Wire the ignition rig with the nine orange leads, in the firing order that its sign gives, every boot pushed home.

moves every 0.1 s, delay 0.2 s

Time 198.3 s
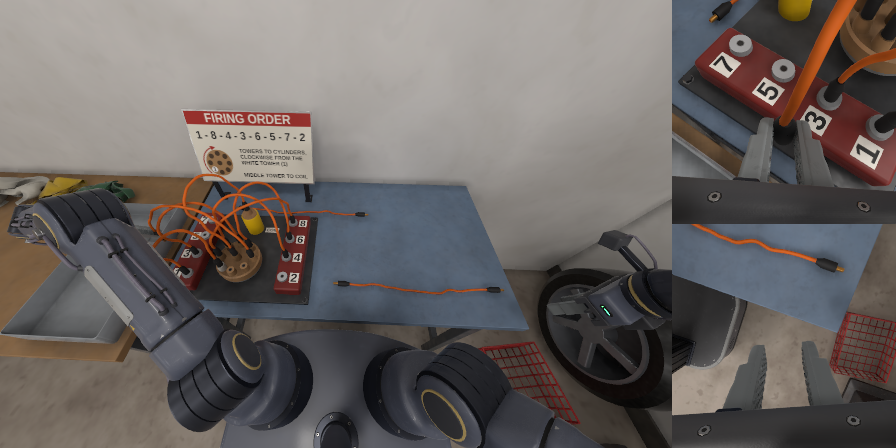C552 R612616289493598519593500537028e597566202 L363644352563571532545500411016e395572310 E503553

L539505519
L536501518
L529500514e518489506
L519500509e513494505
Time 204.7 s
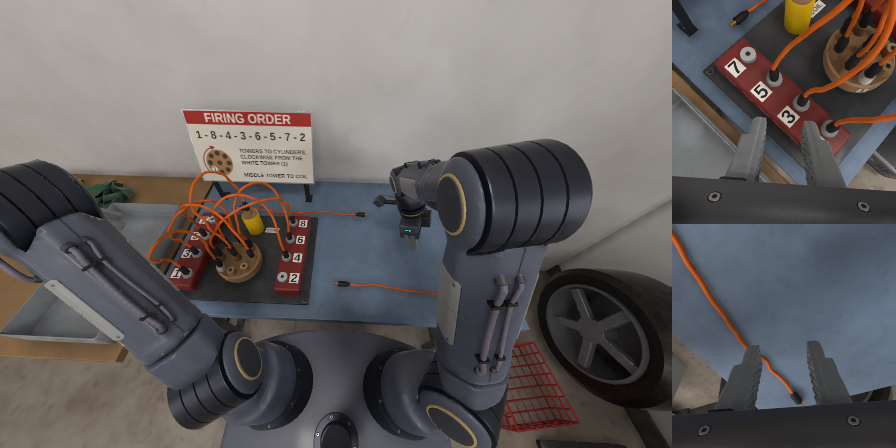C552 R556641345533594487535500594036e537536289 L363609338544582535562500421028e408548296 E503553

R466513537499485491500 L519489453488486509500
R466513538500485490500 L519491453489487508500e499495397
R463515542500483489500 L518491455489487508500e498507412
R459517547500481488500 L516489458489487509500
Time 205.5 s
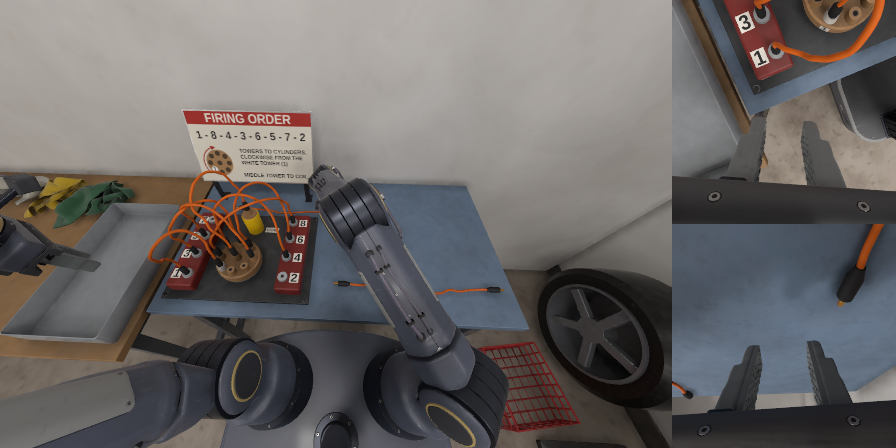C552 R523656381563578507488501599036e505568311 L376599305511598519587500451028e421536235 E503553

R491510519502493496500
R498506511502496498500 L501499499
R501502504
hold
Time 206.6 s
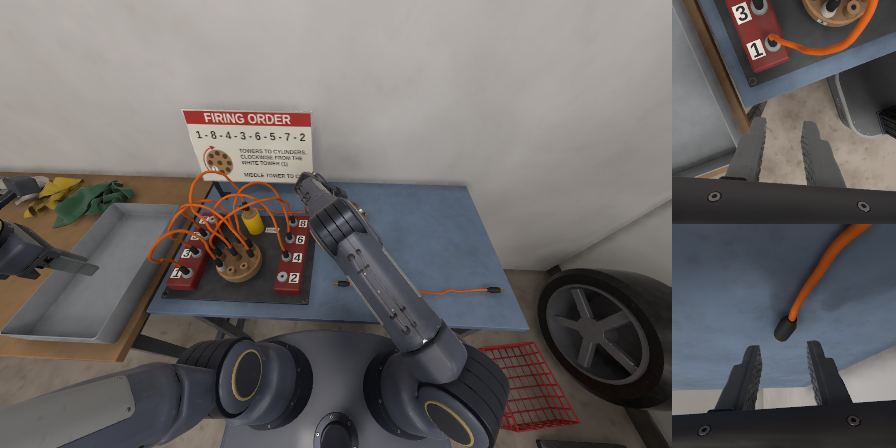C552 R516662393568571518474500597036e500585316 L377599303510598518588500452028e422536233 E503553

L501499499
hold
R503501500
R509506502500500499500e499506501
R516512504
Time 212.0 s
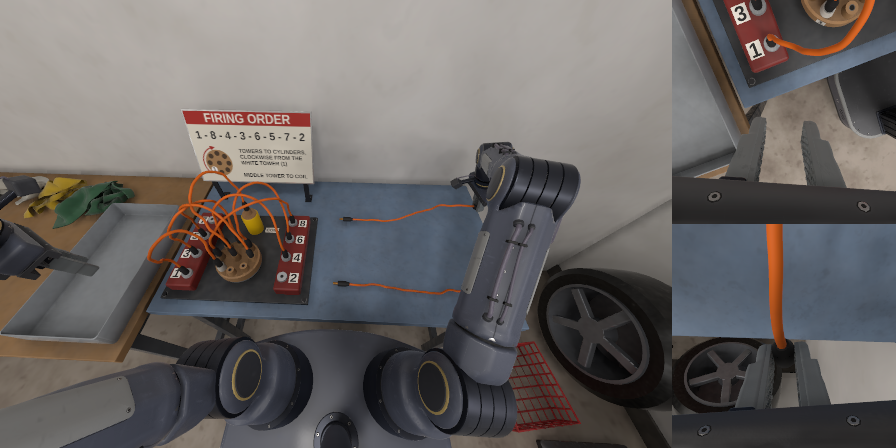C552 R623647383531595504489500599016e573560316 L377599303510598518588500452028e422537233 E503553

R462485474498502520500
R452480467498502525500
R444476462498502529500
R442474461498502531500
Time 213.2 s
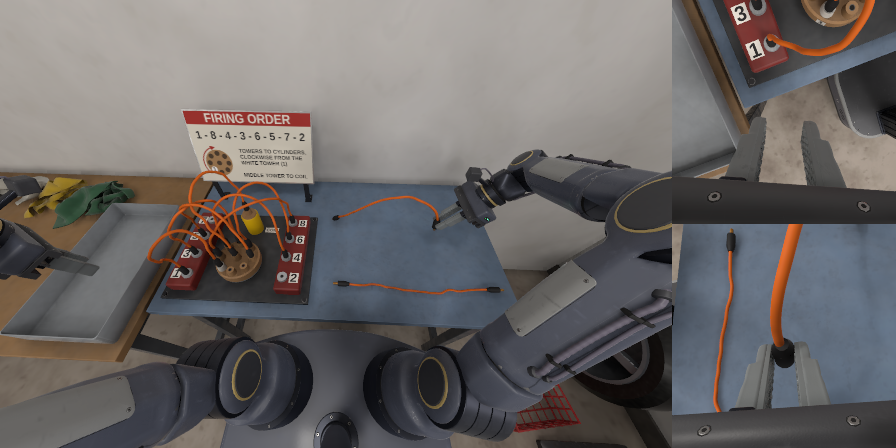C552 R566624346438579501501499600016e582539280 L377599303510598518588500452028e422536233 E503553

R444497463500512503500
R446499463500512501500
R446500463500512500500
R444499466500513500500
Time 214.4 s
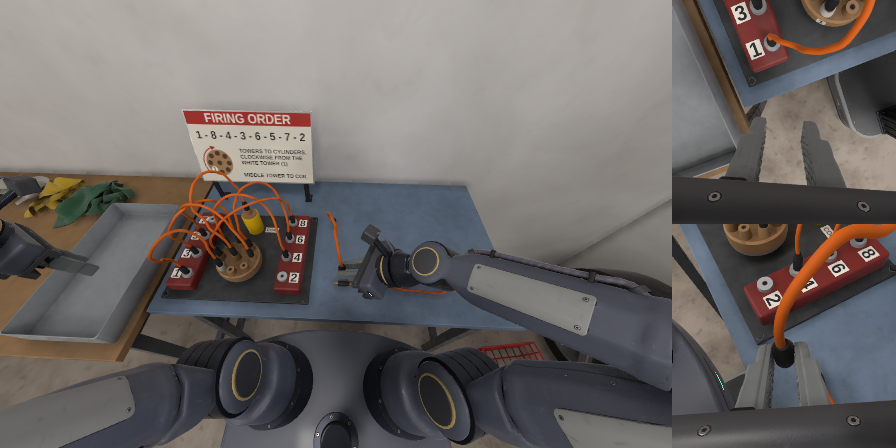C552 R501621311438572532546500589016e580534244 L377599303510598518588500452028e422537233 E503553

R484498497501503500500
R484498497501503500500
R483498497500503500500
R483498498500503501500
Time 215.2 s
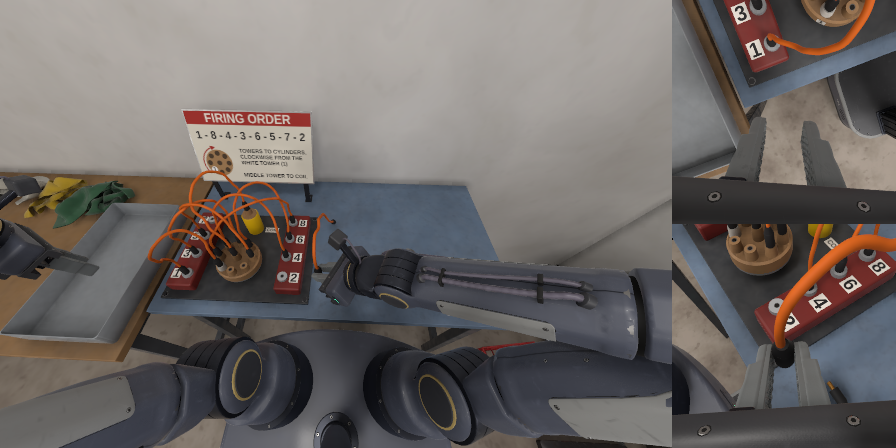C552 R487620309441571537553499585016e577532256 L377599303510598518588500452028e422537233 E503553

R485497500500504500500
R485498499500503500500
R479497500501504500500
R461495501501508501500e461495520
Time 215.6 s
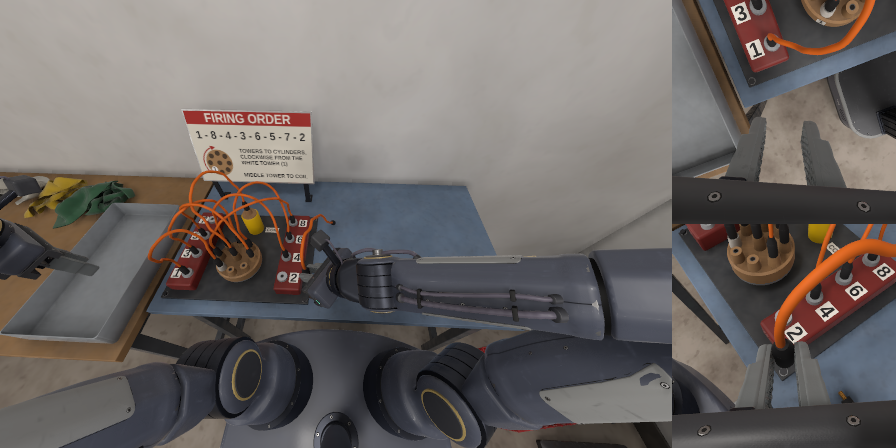C552 R480619309443572540557499582016e572531262 L377599303510598518588500452028e422537233 E503553

R444493503500511501500e443495524
R438495504500512500500
R443501507500511500500
R453509512500508501500
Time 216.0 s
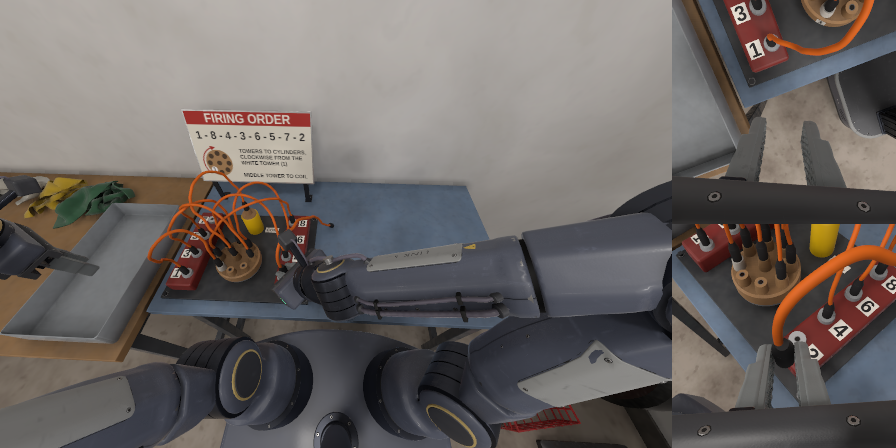C552 R465618310447571546565499576016e557530271 L377599303510598518588500452028e422537233 E503553

R461517517500505501500
R470526522
R475533525
R478534525
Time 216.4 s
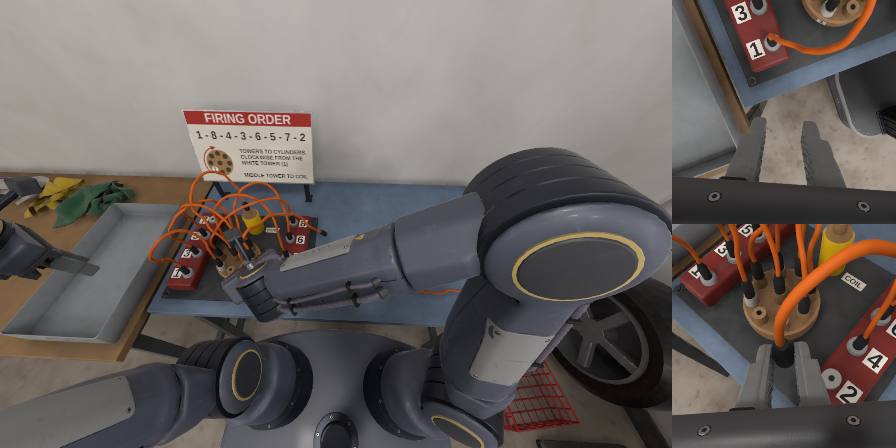C552 R444621315453572552574499567016e534533279 L377599303510598518588500452028e422537233 E503553

R481531523
R485526520
R489520515
R493513510
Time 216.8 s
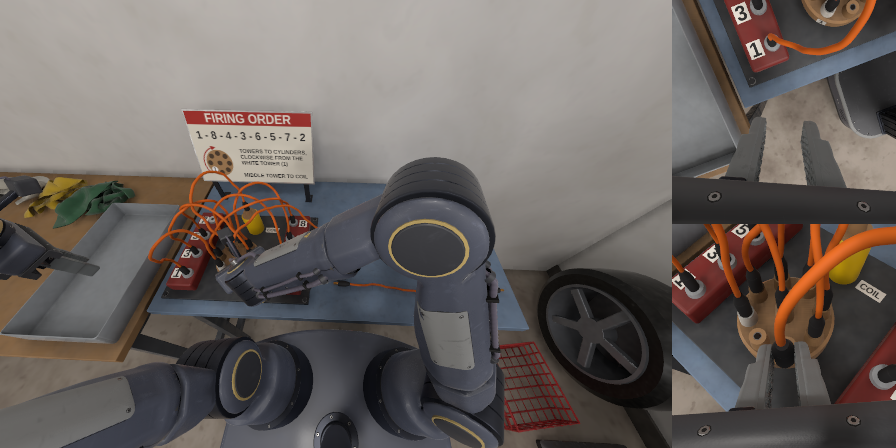C552 R433635325454571552574499567016e519541286 L377599303510598518588500452028e422537233 E503553

R497507505
hold
hold
hold
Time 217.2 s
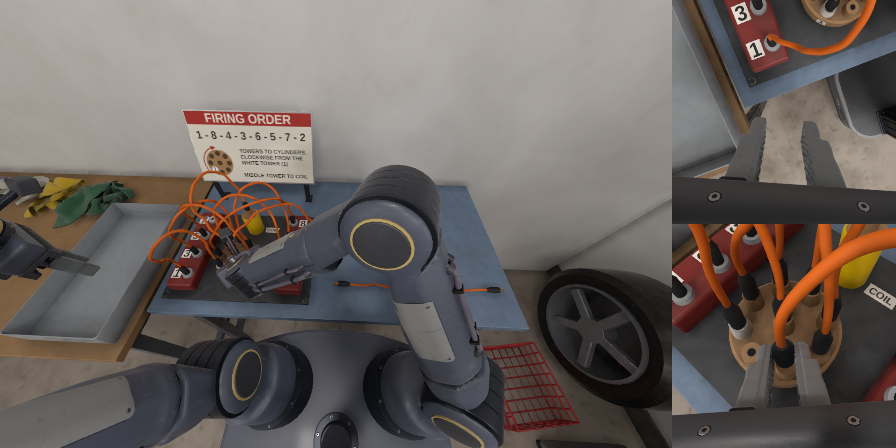C552 R430641329453571552574499567016e513545290 L377599303510598518588500452028e422537233 E503553

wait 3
R502499500
hold
hold
R501499499
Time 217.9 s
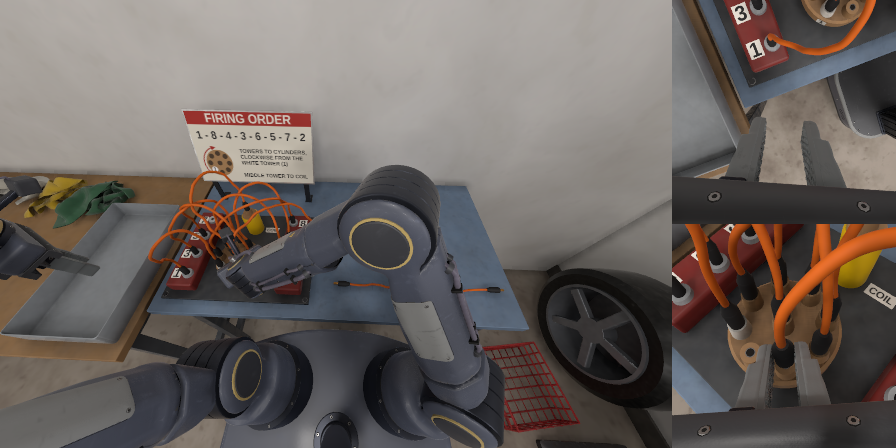C552 R430641330453571552574500567016e513545290 L377599303510598518588500452028e422537233 E503553

hold
R500501499501501500500
R500503499
R500505499501500500500
R500506499
R501509499
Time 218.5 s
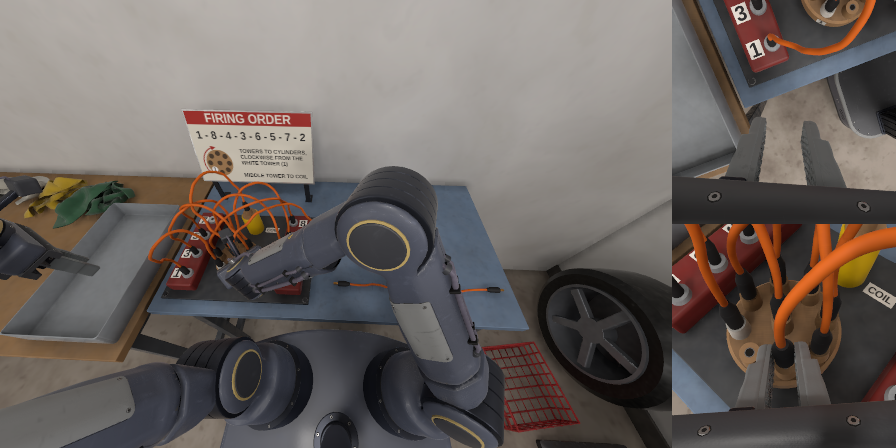C552 R430642330454571553575499566016e512545290 L377599303510598518588500452028e422537233 E503553

R501511499
R501508499
R501507499
R501505499499500499500
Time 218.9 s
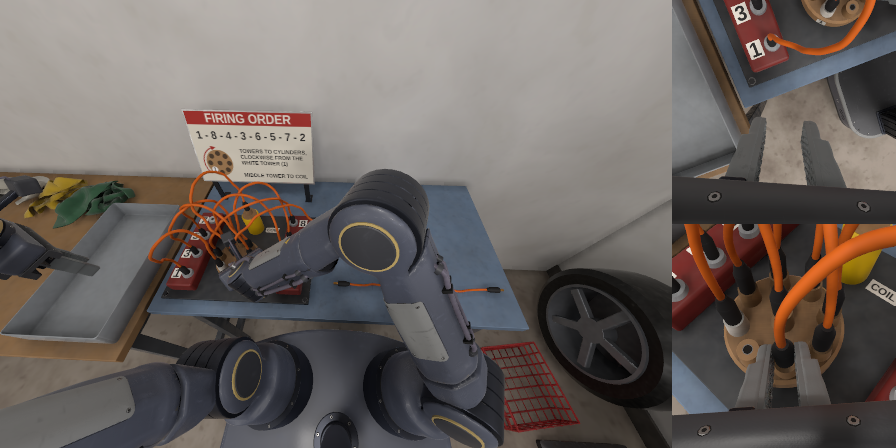C552 R429645330453571553575499567016e510547290 L377599303510598518588500452028e422537233 E503553

hold
hold
R501508500
R501513500498500499500
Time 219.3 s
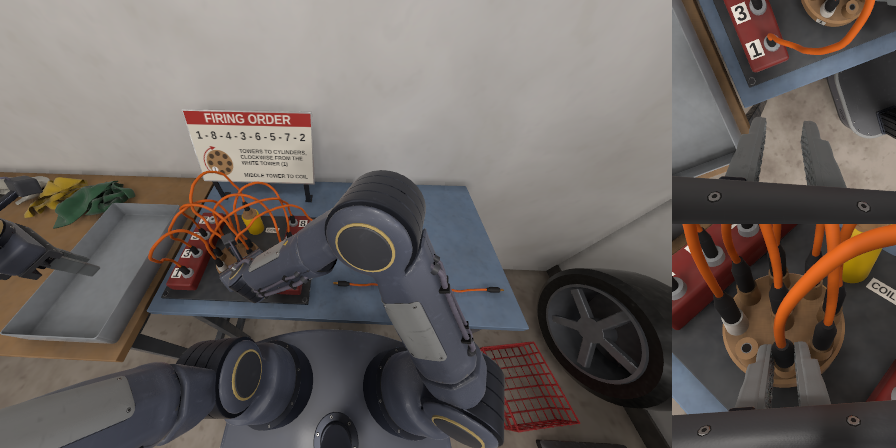C552 R429646330454571554575499566016e509547290 L377599303510598518588500452028e422537233 E503553

R501516500
R500519500497500498500
hold
R501514500
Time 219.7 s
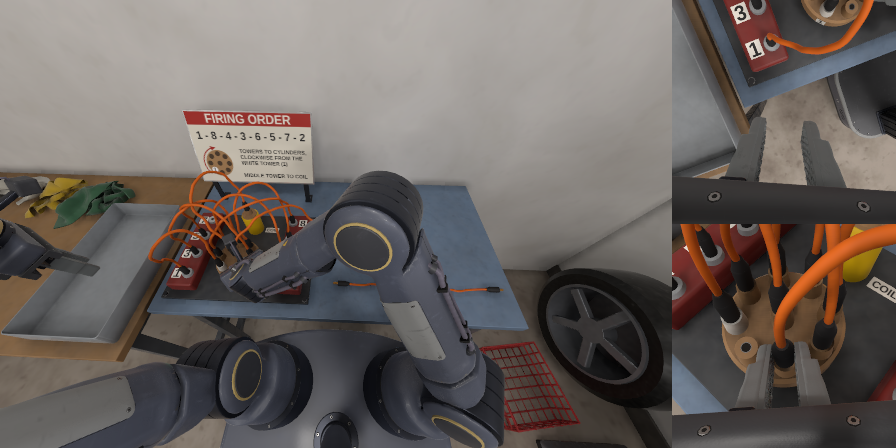C552 R429647330453570554575499566016e509548291 L377599303510598518588500452028e422537234 E503553

R501508499499500499500
R501502499500500500500
R501499499
R501497499501499500500
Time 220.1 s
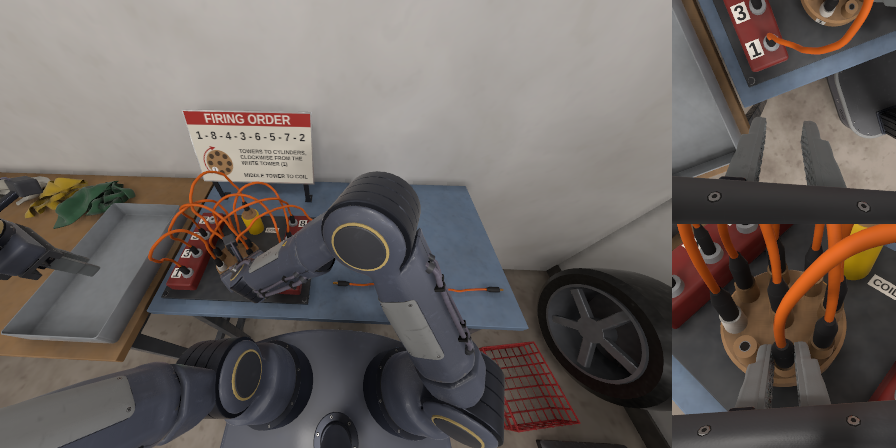C552 R429647330453570554575499566016e508548291 L377599303510598518588500452028e422537233 E503553

R501496499
hold
hold
R501498499500500500512
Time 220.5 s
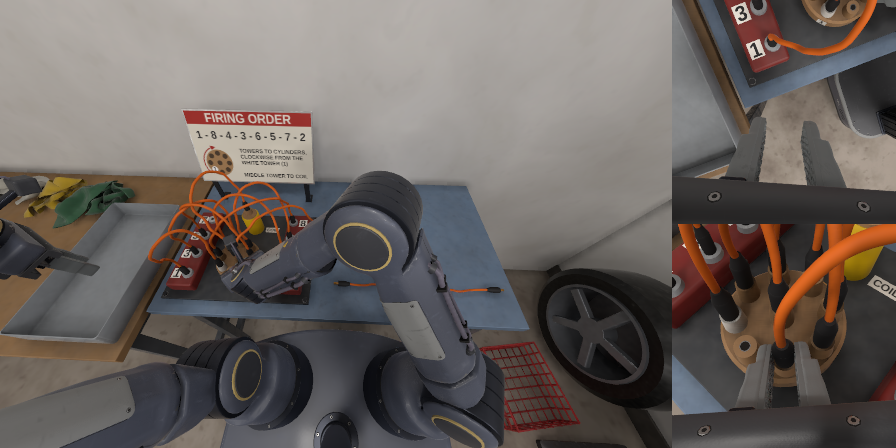C552 R430647330453570553575499567016e509548290 L377599303510598518588500452028e422537233 E503553

R501499499
hold
hold
hold
hold
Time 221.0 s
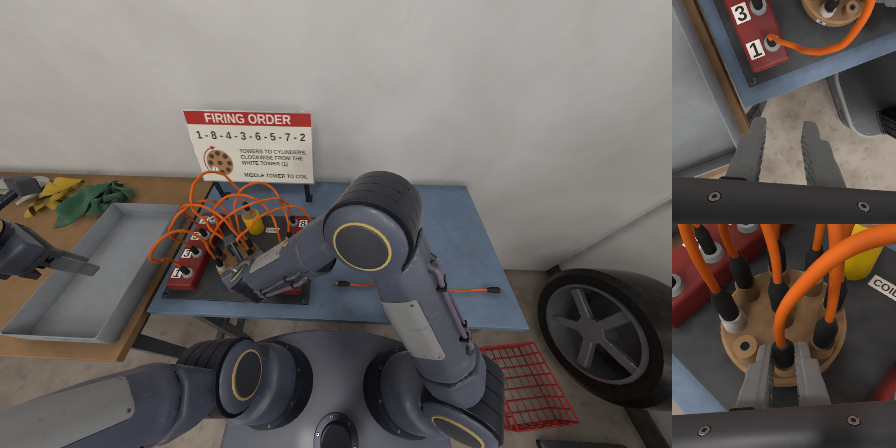C552 R429647330453571553575499567016e509548291 L377599303510598518588500452028e422537233 E503553

hold
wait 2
R503496497
R506491494
R510482489
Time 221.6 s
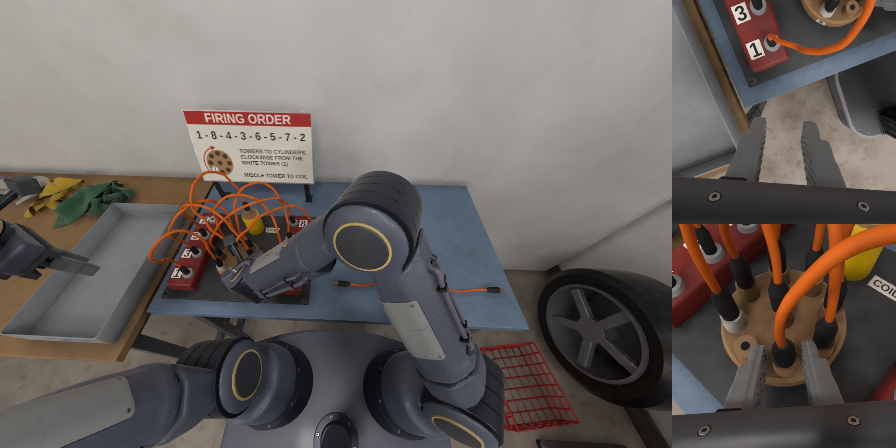C552 R429647330453571553575499567028e509548291 L377599303510598518588500452028e422537233 E503553

R513476485
R516469482
R519466481
R523463481
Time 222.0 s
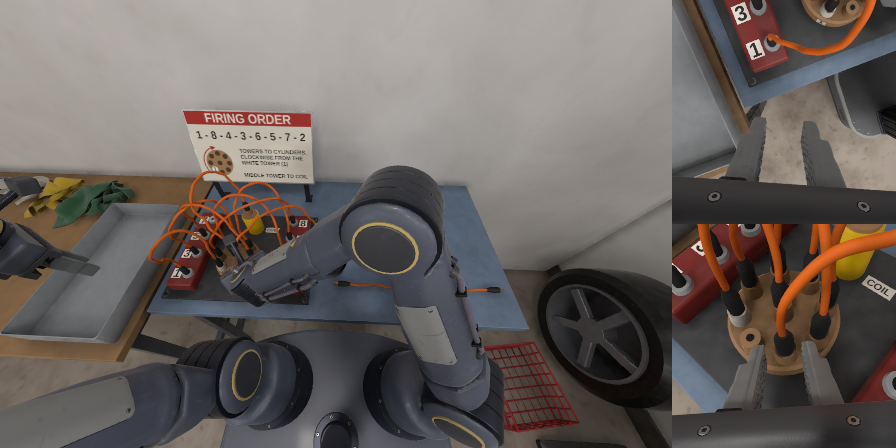C552 R433641326453570553574499567028e514543287 L377599303510598518588500452028e422537233 E503553

R528463485499501499500 L502499500
R535463493498502498500 L508498503499496499500
R542463501497503497500 L516497507498491498500
R549463509496503497500 L528494513497483497500
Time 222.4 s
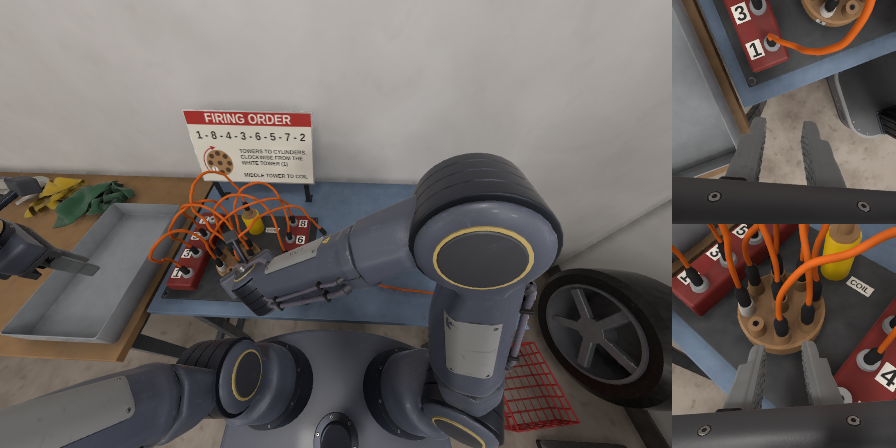C552 R442626319454571553575499566028e529535281 L377599303510598518588500452028e422537233 E503553

R553463514496503497500 L540492518497476497500
R556462516495504496500 L552491524496469495500
R556463516495504496500 L558491527495464494500
R556466514495504496500 L560493529494462494500
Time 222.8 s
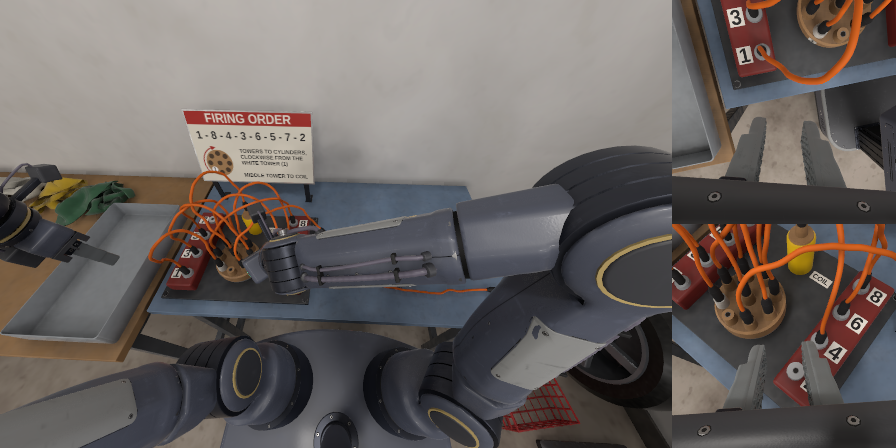C552 R460611321458575552577499563028e552531275 L388597308510598517596495473028e424536232 E503553

R559469512495504496500 L562494530494461494500
R560477506495503496500 L561497529494462494500
R563483502495504497500 L562498530494461494500
R566492496495504497500 L562499529495462495500
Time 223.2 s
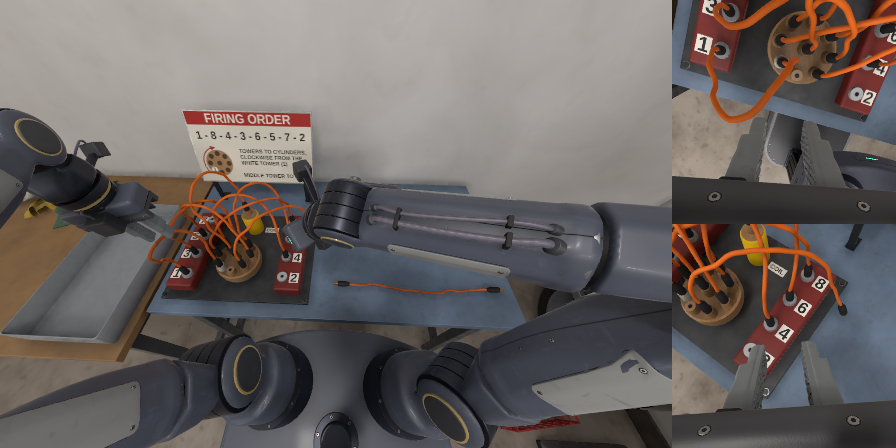C552 R483597326465580548580499559028e571531264 L411594320509599514596488525028e424535236 E503553

R567497492496504496500 L561499529495462495500
R569500490495504496500 L563500530495461495500
R569501490495504496500 L561502530495461496500
R569501490495504496500 L560506530495462496500
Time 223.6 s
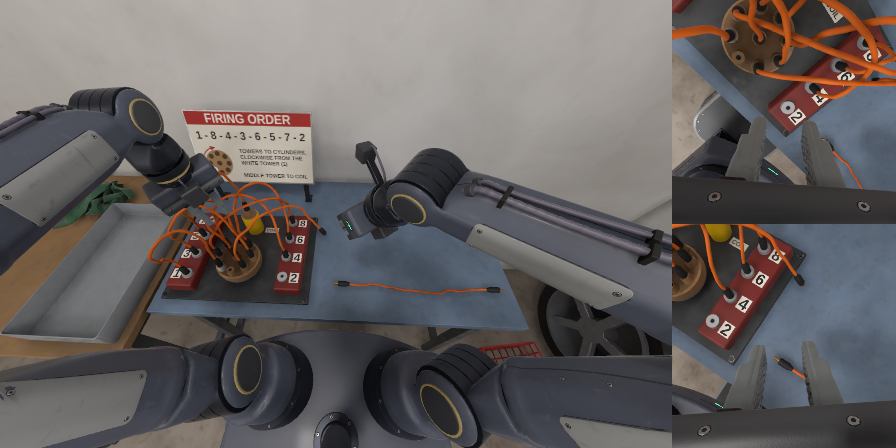C552 R510593325471585544583500555028e581535244 L437594332509599510568486572028e422533249 E503553

R568500490495504496500 L559510529495462496500
R569500490494504497500 L559516529495461497500
R569501490495504497500 L556521528495461497500
R569503488495504496500 L550522525495465497500
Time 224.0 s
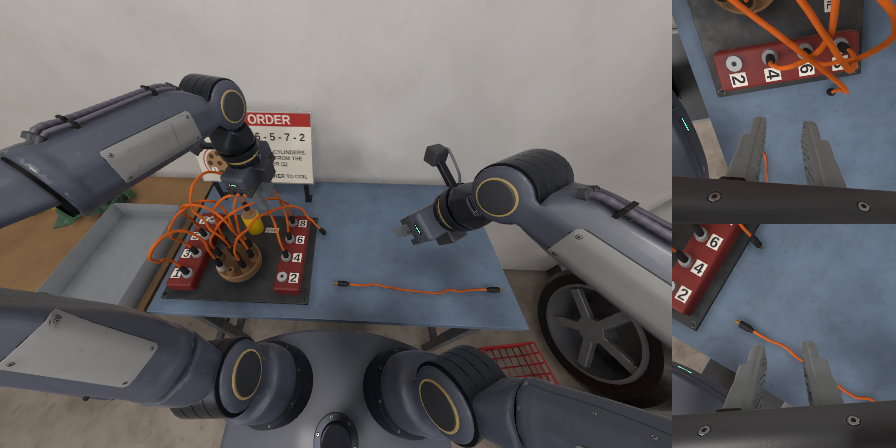C552 R537593321477589539586500551028e584540227 L462596344509599507520491597028e420534271 E503553

R568505485495504496500e499507485 L543520521496470498500
R565510481494504496500e498507487 L531515515498478499500
R562516476494504496500e496506487 L520510509499485499500
R557522471494505496500e494506485 L507504504
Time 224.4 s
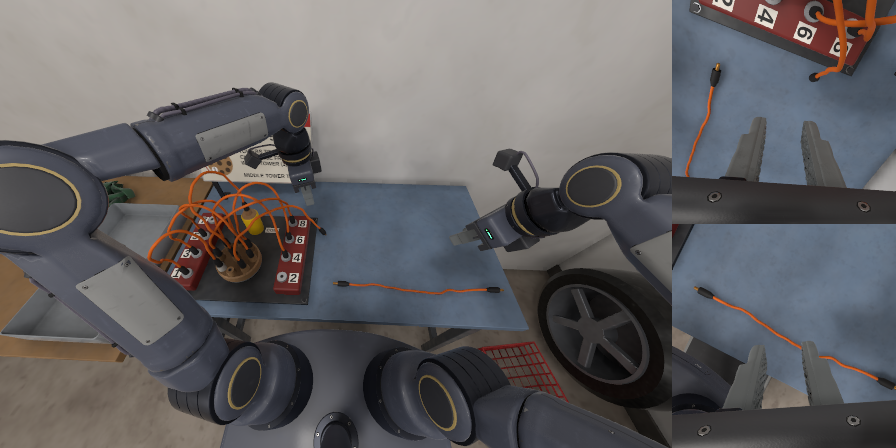C552 R565594316482592534588500547028e583544218 L483605354509599504472499596028e428537292 E503553

R554526467494505496500
R554529464494504496500 L499500499
R552528465494504496500 L499499499500499500500
R548527468495504497500
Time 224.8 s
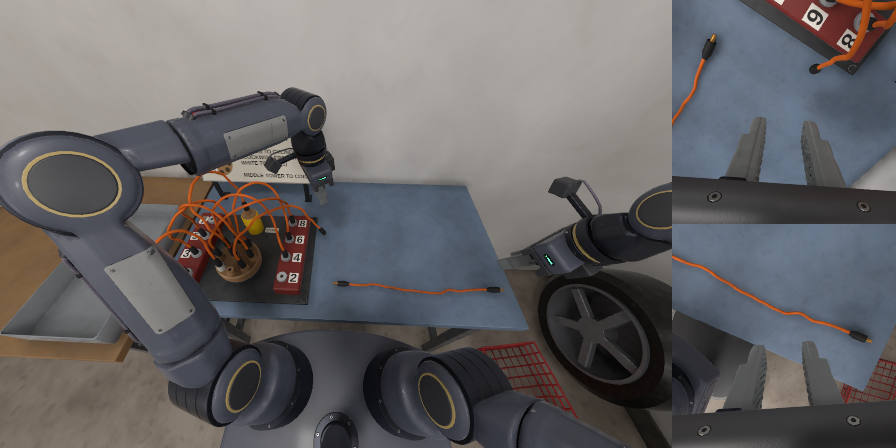C552 R588602305487595527591501542028e581546212 L488607357509599504459500591028e431538297 E503553

R541523473496503497500 L499499499500500500500
R529516480497502498500 L499500499
R520510486497502498500
R510504493
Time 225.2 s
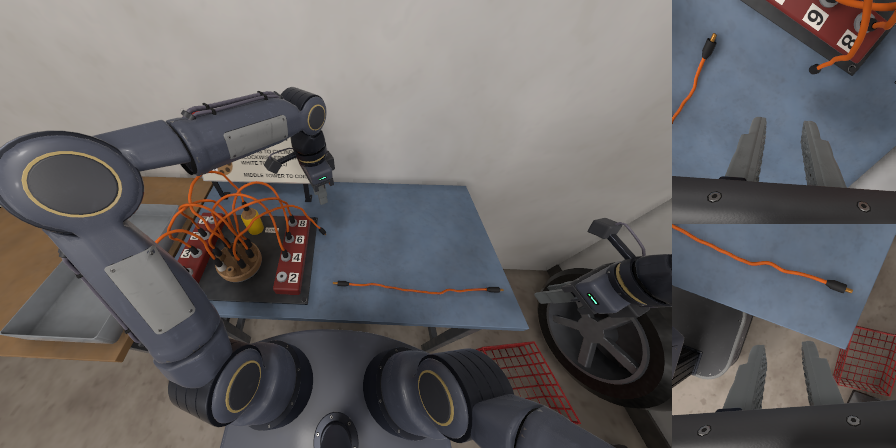C552 R607613292490597522592500538028e579547209 L488607357509599504459500591028e431538297 E503553

hold
hold
hold
hold
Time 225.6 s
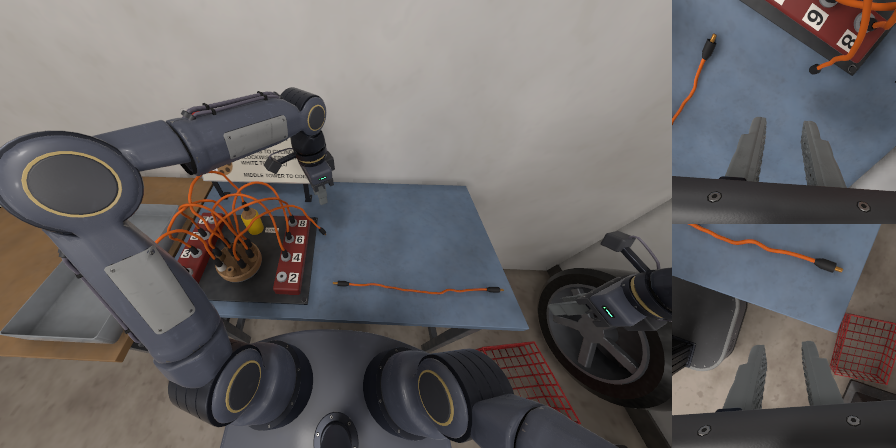C552 R613616288492598520593500537028e579547210 L488607357509599504459500591028e431538297 E503553

hold
R497500500 L498500499
hold
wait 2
L499506502499501502500
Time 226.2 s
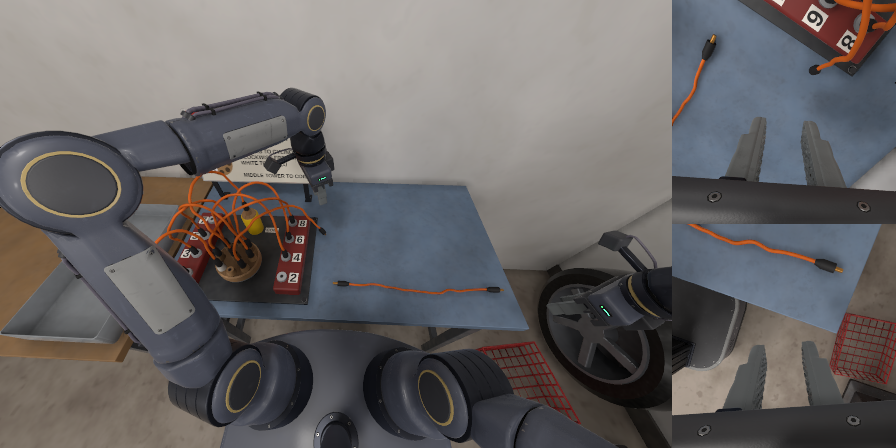C552 R612616289492598519593500537028e579547210 L488607357509599504459500591028e431538297 E503553

L500514505498502504500
L502527509497504507500
L503537513496505511500
L504548517495506514500
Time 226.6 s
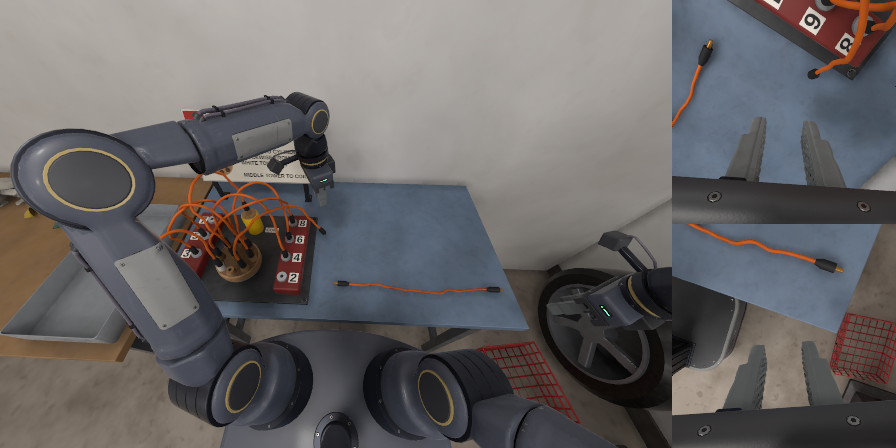C552 R612616289492598519593500537028e579547210 L488611359505600502461500592028e432539299 E503553

L505554520495507516500
L505558520495508517500
L504557519495508517500
L501550516496507515500
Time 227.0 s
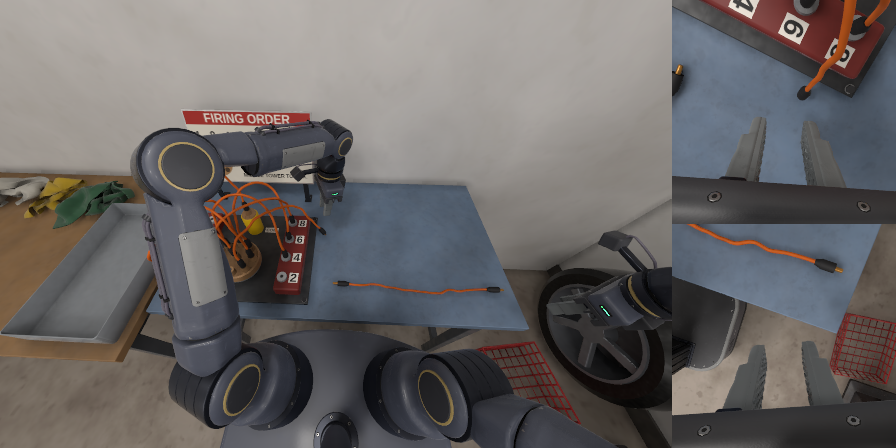C552 R612616289493598519593500537028e579547210 L490632366485599495469500595028e444548314 E503553

L500541513498505511500e526532523
L498528507499503507500
L497518503500502503500
L498507501
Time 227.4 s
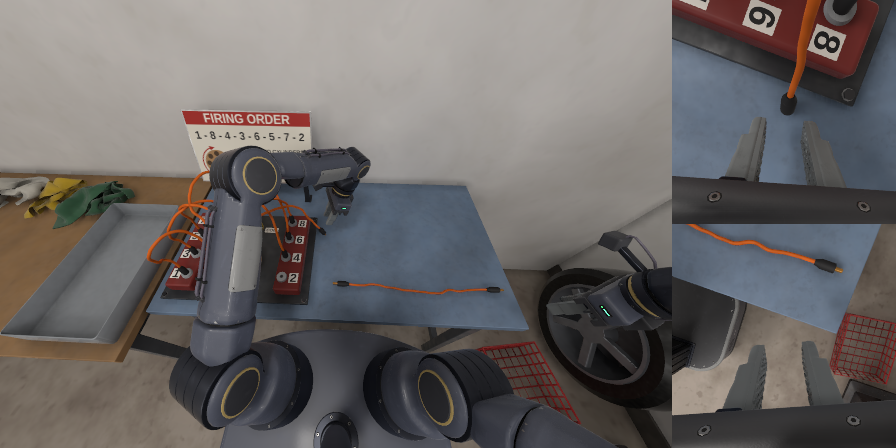C552 R612616289492598519593500537028e579547209 L491652373465593492478500597028e459563326 E503553

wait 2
R499499499
hold
L498504499
L496513498
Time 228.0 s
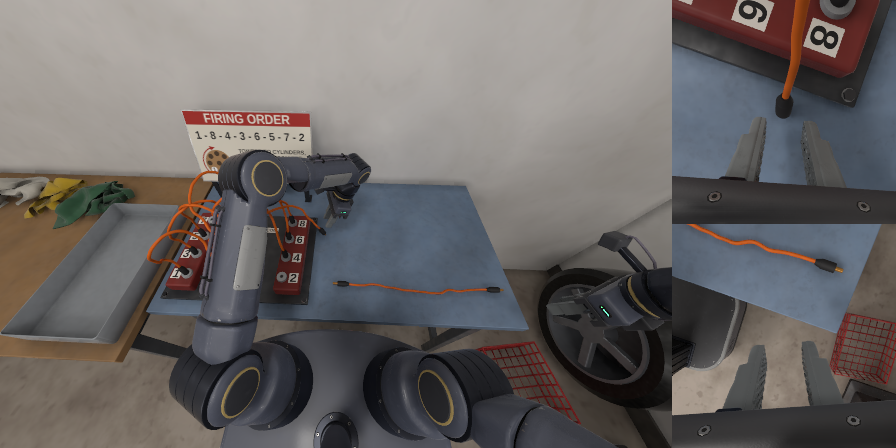C552 R612616289492598519593500537028e579547209 L490655373464593492479500598028e461566328 E503553

L493522498500499500500
L490527497
L489525497
L490516497501500500500
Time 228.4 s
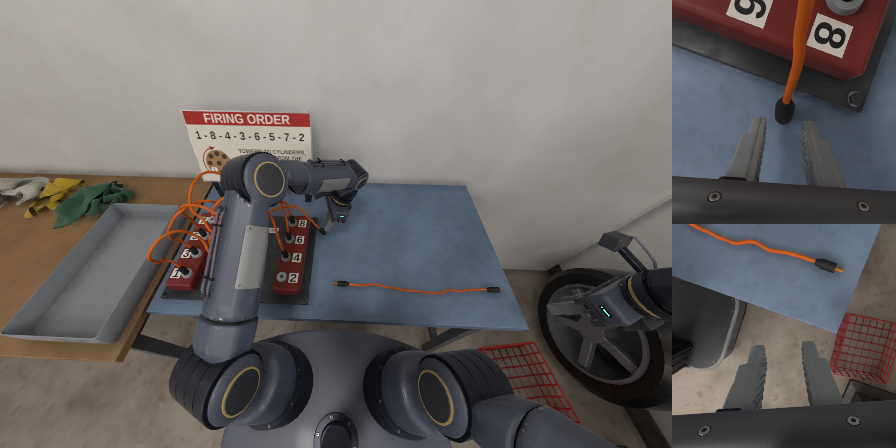C552 R612616289492598519593500537028e579547209 L489661373464593492478500598028e461567330 E503553

L493508498
hold
L499500499
hold
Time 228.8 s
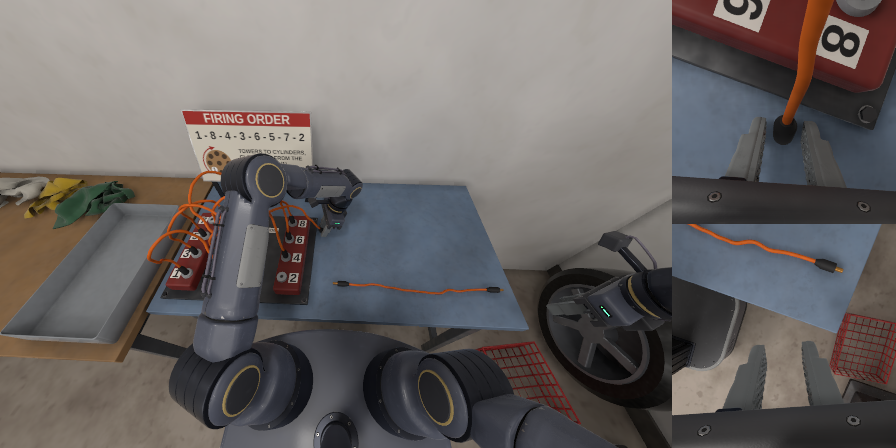C552 R612616289492598519593500537028e579547209 L485667372464593493478499598028e460569331 E503553

hold
L499499499500500500472
hold
hold
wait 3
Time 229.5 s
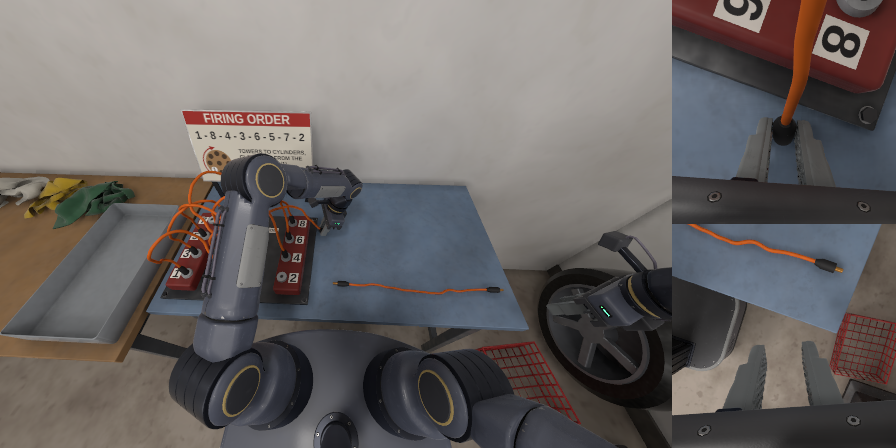C552 R612616289492598519593500537028e579547209 L485667372464593493478499598017e460569331 E503553

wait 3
Le508496496
Le516493492
Le519492491
Le518493491
hold
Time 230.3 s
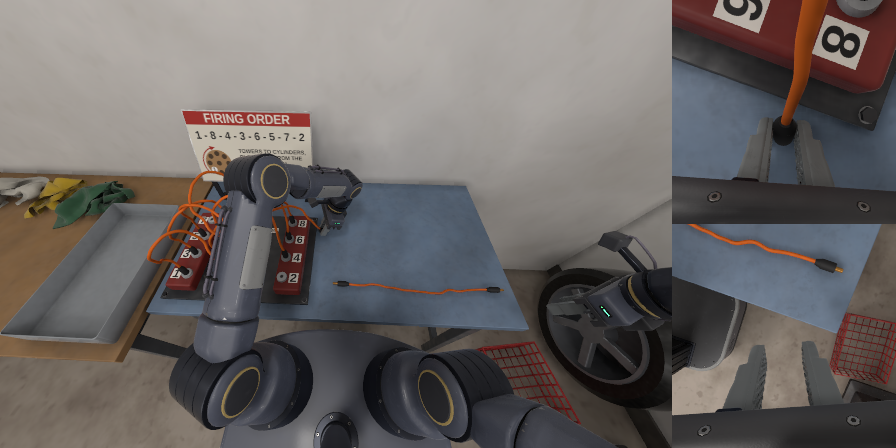C552 R612616289492598519593500537028e579547209 L485667372464593493478499598017e463568329 E503553

hold
hold
L499493499
L498485497500501500500
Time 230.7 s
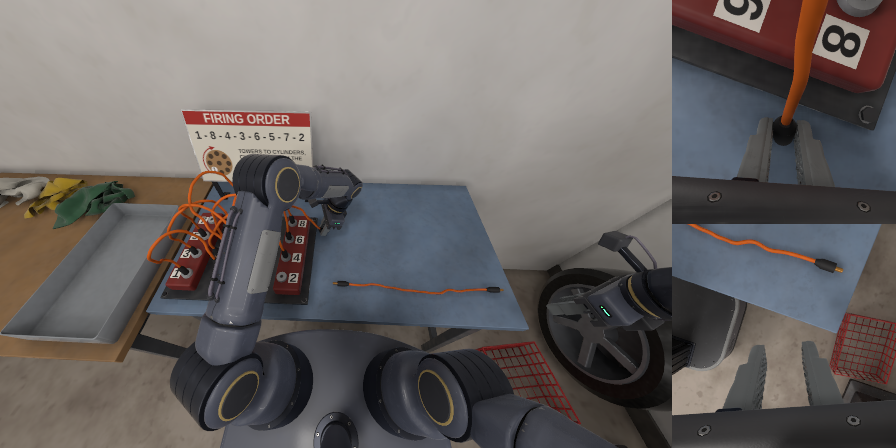C552 R612616289492598519593500537028e579547209 L485667372464593493478499598017e468566327 E503553

L496472492500505499500
L493461487500508500500
L489447480500512500500
L486439475500516500500
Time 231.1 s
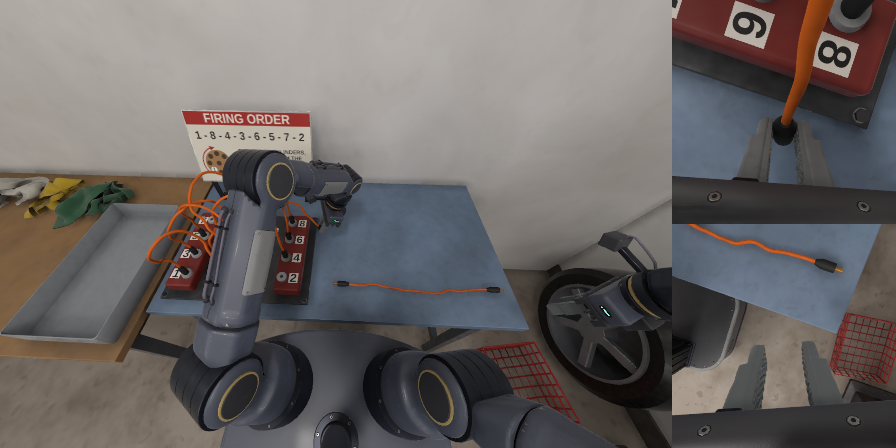C552 R612616288492598519593500537028e579547209 L484660370464593494483499598017e466562324 E503553

L485435471500518500500
L484435469499519501500
L484435469499519501500
L484435469499519500500
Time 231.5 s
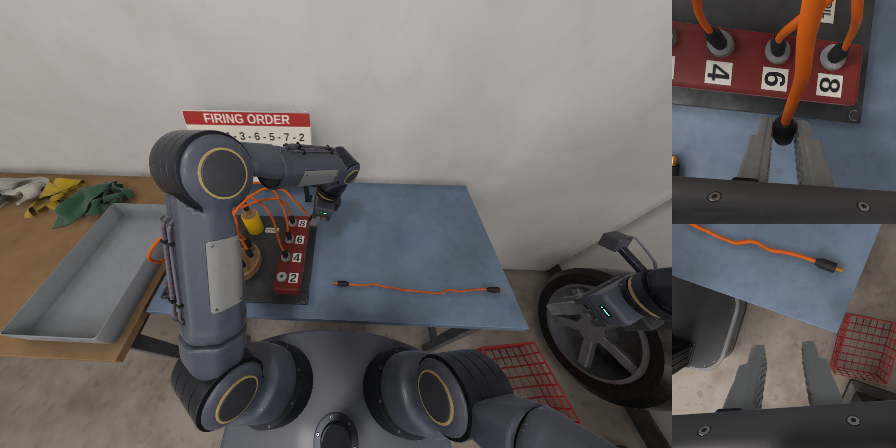C552 R612616289492598519593500537028e579547210 L479635360464593503506499600017e456545309 E503553

L483435469499520500500
L482437468499521501500
L478445466499522501500
L472454462499525501500
